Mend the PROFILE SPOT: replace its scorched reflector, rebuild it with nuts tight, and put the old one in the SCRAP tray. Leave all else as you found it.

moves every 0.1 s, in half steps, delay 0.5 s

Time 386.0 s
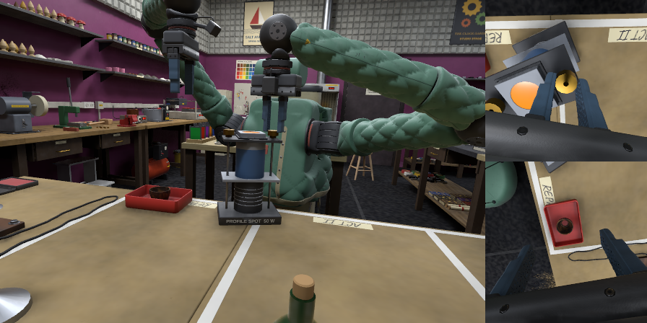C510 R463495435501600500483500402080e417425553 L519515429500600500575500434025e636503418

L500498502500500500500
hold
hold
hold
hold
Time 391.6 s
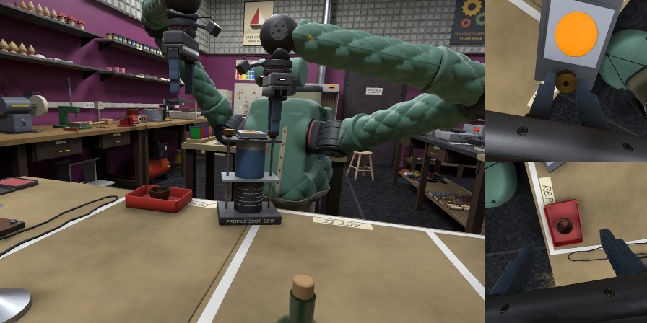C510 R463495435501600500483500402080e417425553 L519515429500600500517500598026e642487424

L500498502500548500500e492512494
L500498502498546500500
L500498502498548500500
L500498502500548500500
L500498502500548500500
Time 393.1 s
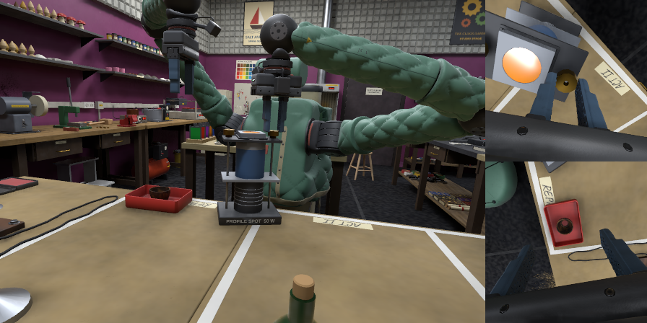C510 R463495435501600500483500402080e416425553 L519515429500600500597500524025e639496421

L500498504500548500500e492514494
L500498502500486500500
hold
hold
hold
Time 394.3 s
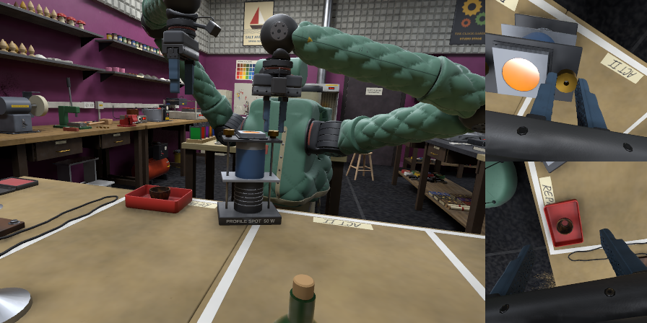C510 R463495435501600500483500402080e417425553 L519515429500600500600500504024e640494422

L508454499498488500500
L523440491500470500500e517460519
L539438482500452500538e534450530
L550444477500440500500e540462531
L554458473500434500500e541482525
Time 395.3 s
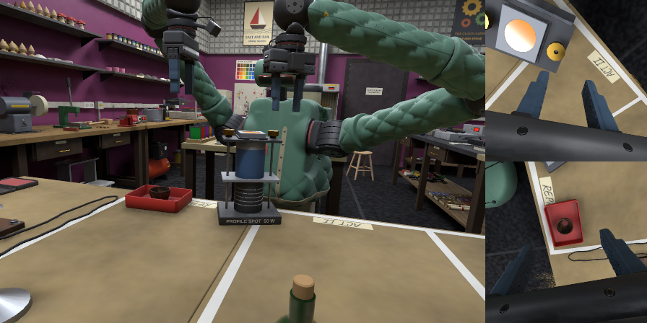C510 R463494435501600500483500402080e417425553 L528500425500600500591500541055e650483429

L535486484500456500500
L525490490500468500500
L514494495500480498500
L504496498
L500496502500498500500
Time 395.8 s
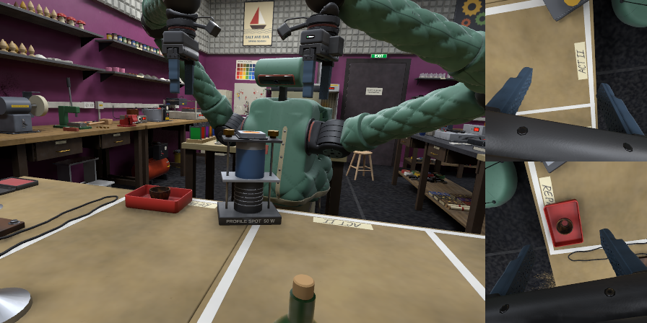C510 R463495435501600500483500402080e416425553 L544493416500600500546500589080e660482435

hold
hold
hold
hold
hold
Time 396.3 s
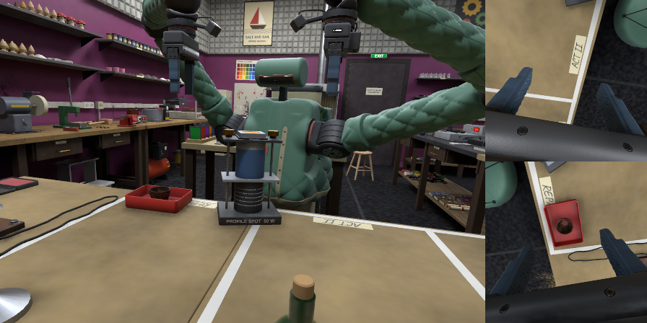C510 R463495435501600500483500402080e416425553 L548492414500600500531500595080e663483437

hold
hold
hold
hold
hold
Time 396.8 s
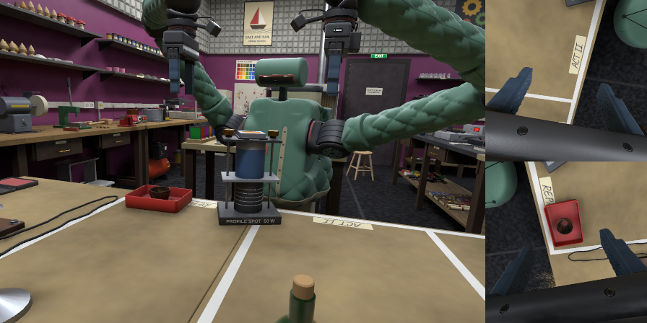C510 R463495435501600500483500402080e416425553 L548492414500600500531500595080e663483437

hold
hold
hold
hold
hold
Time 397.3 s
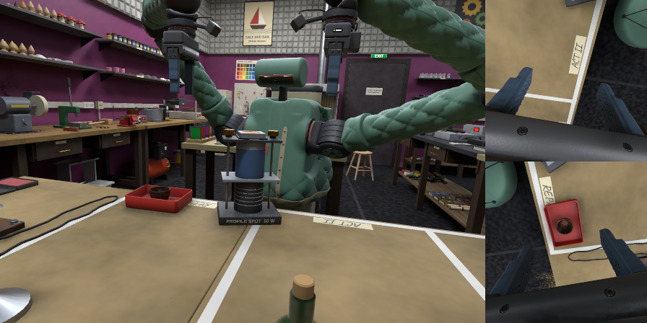C510 R463495435501600500483500402080e416425553 L548492414500600500531500595080e663483437

done
